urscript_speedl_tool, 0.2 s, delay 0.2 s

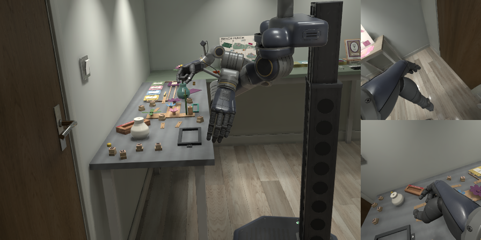R -14 375 1725, -39 63 -67, -86 2 52, 20, tips 15 21 124, 16 68 125, 6 44 73, -10 40 65, -21 39 59. L 74 400 1080, -29 96 7, 10 -5 99, 96, tips 15 12 123, 21 -106 124, 4 -106 125, -13 -107 122, -28 -104 102. Base. Camera 589, -2 32 95, 100 6 0

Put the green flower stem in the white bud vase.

speedl(in_tool([-0.173, 0.085, -0.102, -0.23, 0.13, 0.16]), a=5) # right
rq_move(195) # right
set_thumb([0.000, 0.000, 0.000]) # right
set_index([0.000, 0.000, 0.000]) # right
set_middle([0.000, 0.000, 0.000]) # right
set_ring([0.000, 0.000, 0.000]) # right
set_little([0.000, 0.000, 0.000]) # right
speedl(in_tool([0.000, 0.000, 0.000, 0.00, 0.00, 0.00]), a=5) # left
rq_move(0) # left
set_thumb([0.000, 0.000, 0.000]) # left
set_index([0.000, 0.000, 0.000]) # left
set_middle([0.000, 0.000, 0.000]) # left
set_ring([0.000, 0.000, 0.000]) # left
set_little([0.000, 0.000, 0.000]) # left
set_base([0.000, 0.000, 0.00])
